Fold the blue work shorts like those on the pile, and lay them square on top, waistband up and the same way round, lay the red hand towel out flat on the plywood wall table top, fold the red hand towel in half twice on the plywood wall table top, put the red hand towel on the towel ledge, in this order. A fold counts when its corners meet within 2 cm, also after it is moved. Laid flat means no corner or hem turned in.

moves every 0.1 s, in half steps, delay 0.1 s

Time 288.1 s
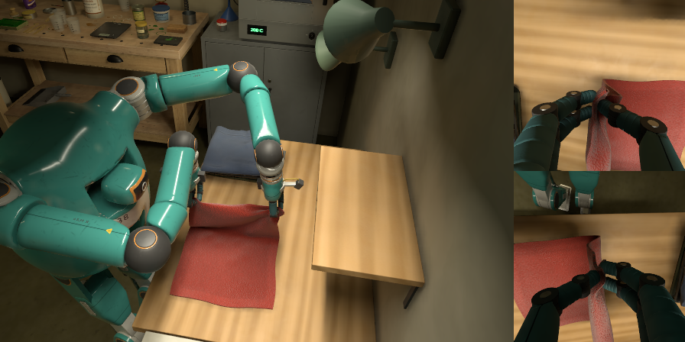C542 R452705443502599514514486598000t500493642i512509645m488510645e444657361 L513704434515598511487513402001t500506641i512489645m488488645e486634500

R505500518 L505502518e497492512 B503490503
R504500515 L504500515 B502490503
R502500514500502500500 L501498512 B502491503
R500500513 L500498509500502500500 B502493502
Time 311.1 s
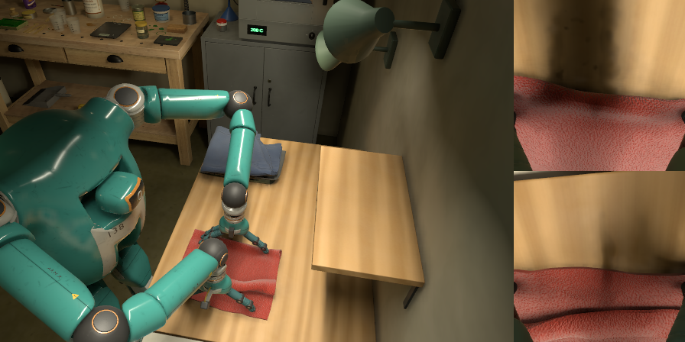C542 R472746382499600501402499519126t500398625i512602629m488602629e431668323 L482744428498600500598502482126t500602625i512398629m488396627e483657498

Lm500501500
R499508497m500498502
R499498497 L502508505
R498484499500504500500 L503508504
R501468503503506499500m500498501 L501510503m500499499
R503460512504508500500t500500499m500500499
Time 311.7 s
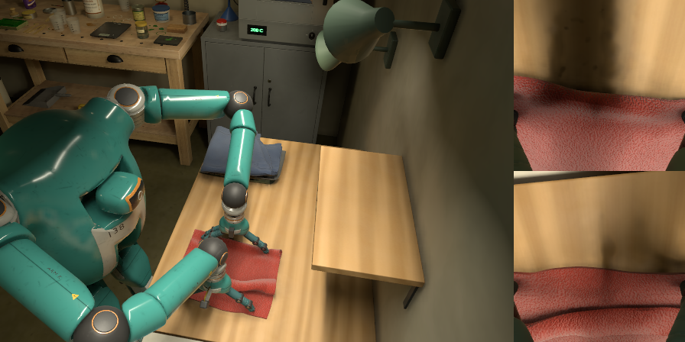C542 R472743382499600501402499520126t500399627i512602629m488601630e431667322 L482744428498600500598502482126t500602625i512398629m488398629e483657498

R504460524507510499500t500499499m500502499
R507470532507508499500m500503498
R507484537507508499500
R509494542509504500500 Lm500498499
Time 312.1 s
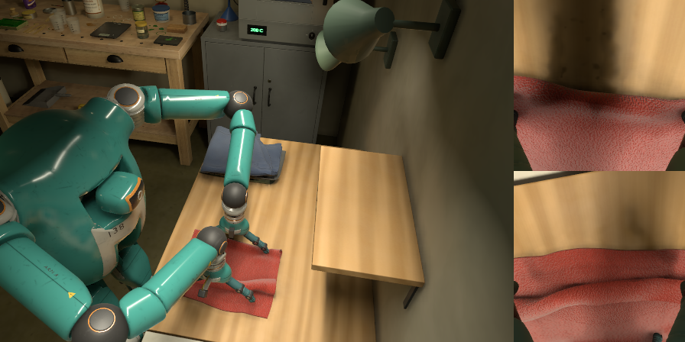C542 R473735388500600506404499526126t500399626i512602629m488602629e432665324 L482744428499600500598501482126t500602625i512398629m488398629e483657498

R511500547510496498500
R511504547510492498500 L499510502501498503500m500499499
R509504542510492498500 Li500498498m500501500
R507512532507494499500t500499499
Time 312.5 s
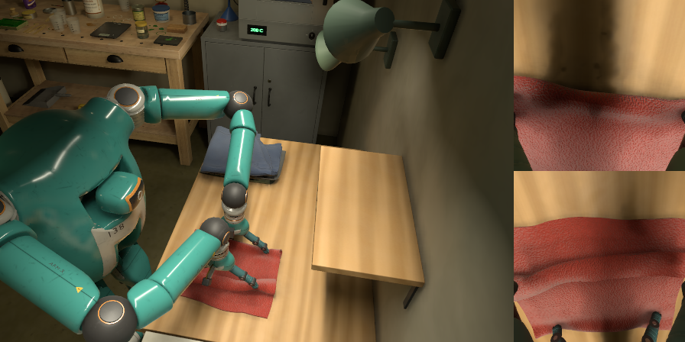C542 R475735397501599512403498525126t500399626i512602629m488603628e434666328 L482744428499600500598501482126t500602625i512398628m488396628e483657498

R503522521504496500500
R501528512
R502530505500498500500
R502522501
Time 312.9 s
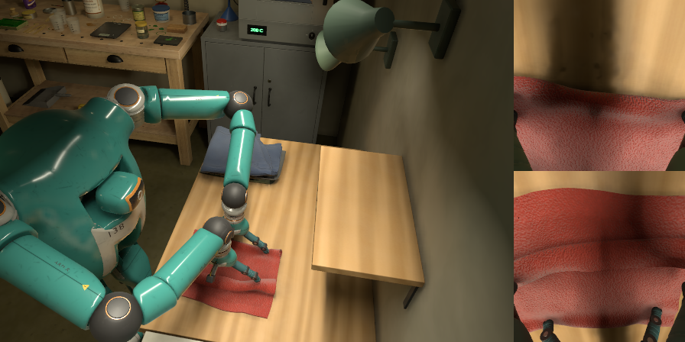C542 R475739402501599516402498521126t500398626i512602629m488603628e435670331 L482744428499600500598501483126t500602625i512398628m488398629e483657498

hold
hold
Lt500500501
R500502500
R500506500
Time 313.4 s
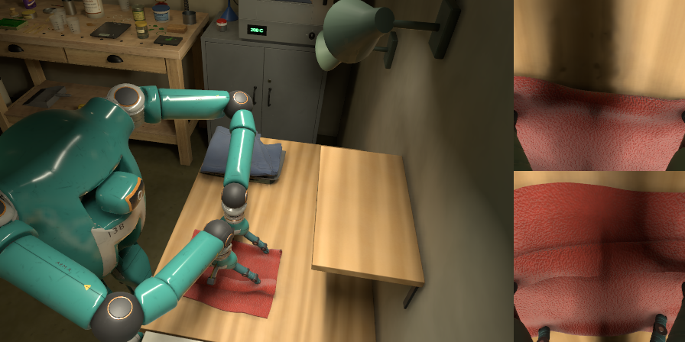C542 R476741402501599515402498521126t500398626i512602629m488603628e434671332 L482744428499600500598501483126t500602625i512398628m488398629e483657498

R502508501 Lt500498502
R502510501
R500508500 Lt500497502
hold
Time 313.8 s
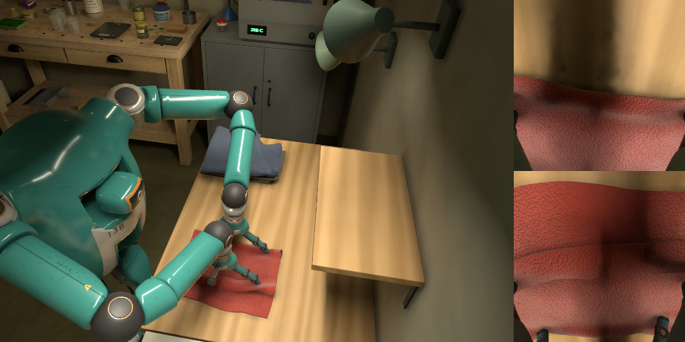C542 R475743402501599515402498521126t500398626i512602629m488603628e434672332 L482744428498600500598502483126t500603625i512398629m488398629e483657498

hold
Lt500497502
hold
R502502501 Li500498498
R502504501 Lm500498498
R500506500
hold
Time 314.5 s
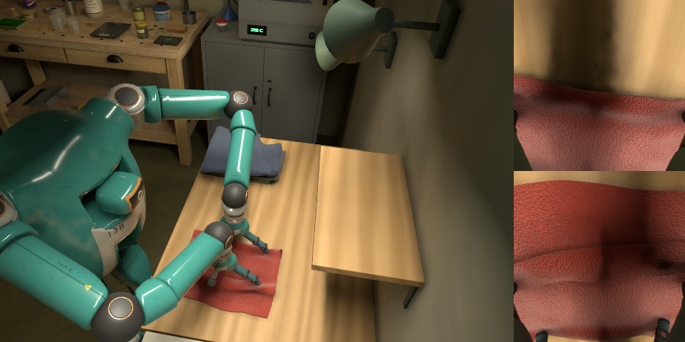C542 R476743402501599515402498521126t500398626i512602628m488603628e434672332 L482744428499600500598501483126t500602625i512397628m488398629e483657498

hold
R502504501
R502506501
Lt500497502
R500504500
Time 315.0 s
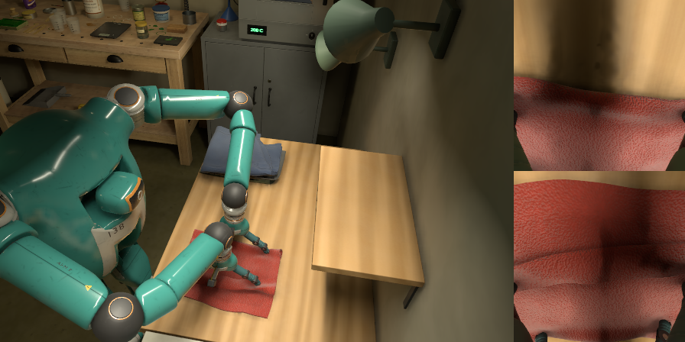C542 R476744402501599515402498521126t500398626i512603628m488603628e434672332 L482744428499600500598501483126t500602625i512397628m488398628e483657498

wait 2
R500506500 Lt500498502
Li500499499
R500506500
Ri500499501
hold
R500506500
Ri500498501
R499506497t500499499
R499504493i500498501e499494493
R500504487500502500500i500499501
